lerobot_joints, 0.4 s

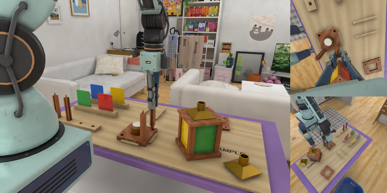R joints 26 28 20 114 -15 40 -88, 465 -75 135, 0 0 -100, 100 1 0, 15. Torso joints 403. Base. Camera -166 -337 406, 85 40 -34, 42 -91 0
{"j1.pos": 26.3, "j2.pos": 28.3, "j3.pos": 20.0, "j4.pos": 113.7, "j5.pos": -14.5, "j6.pos": 40.5, "j7.pos": -88.1, "grip.pos": 11, "t1.pos": 403.3, "forward.pos": 0.0, "left.pos": 0.0, "turn_left.pos": 0.0}

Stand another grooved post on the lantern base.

{"j1.pos": 25.6, "j2.pos": 30.1, "j3.pos": 19.0, "j4.pos": 114.2, "j5.pos": -15.5, "j6.pos": 38.1, "j7.pos": -86.9, "grip.pos": 0, "t1.pos": 403.3, "forward.pos": 0.0, "left.pos": 0.0, "turn_left.pos": 0.0}
